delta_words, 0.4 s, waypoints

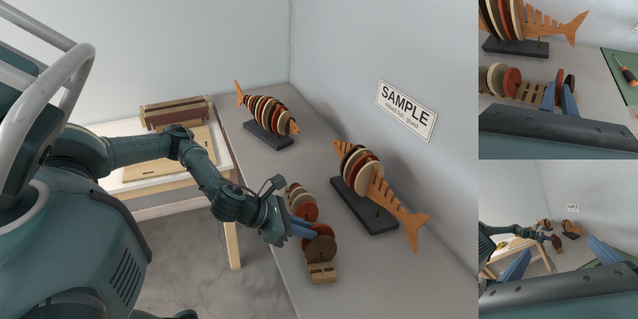R 133 365 19, 15 8 98, 99 2 -16, 110. L 113 571 476, 83 55 7, 9 0 -100, 14. Base. Camera 681, -5 60 80, 100 8 0

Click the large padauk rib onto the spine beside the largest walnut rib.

R right 0 L right 2 down 8 B500500500
